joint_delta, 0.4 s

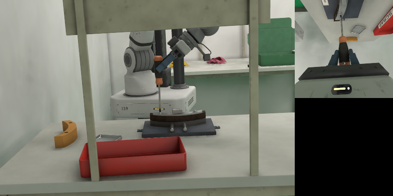R joints -50 19 112 -42 83 140, 418 196 1074, 25 -73 -64, 95 31 1, 33. Torso joints 498. Camera 1737 568 1255, -93 -30 -21, -29 95 -6

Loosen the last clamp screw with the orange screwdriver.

R470423620378356421468
